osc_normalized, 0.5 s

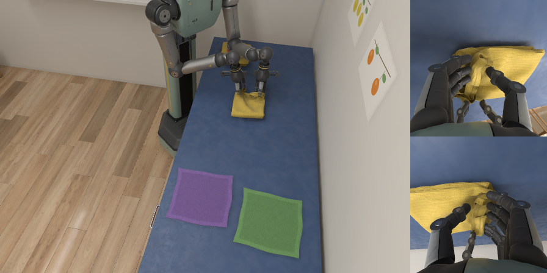R 430 46 839, 15 17 -97, -66 75 3, 29, tips 0 -24 145, 23 23 146, 0 23 147, -23 23 147. L 520 123 839, 16 -18 -97, 63 -74 23, 27, tips 0 23 145, 23 -21 147, 0 -22 147, -23 -22 147. Base. Camera 1380 -1001 2071, -50 41 -77, 63 78 0

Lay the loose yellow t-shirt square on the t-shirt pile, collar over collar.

[0.047, -0.042, 0.002, -0.030, 0.002, -0.002, 0.38, 0.000, -0.042, 0.001, 0.000, 0.040, 0.001, 0.000, 0.039, 0.001, 0.000, 0.039, 0.001, 0.022, -0.060, 0.002, 0.082, 0.071, 0.002, 0.42, 0.000, 0.038, 0.001, 0.000, -0.039, 0.001, 0.000, -0.040, 0.001, 0.000, -0.040, 0.000, 0.000, 0.000, 0.000]
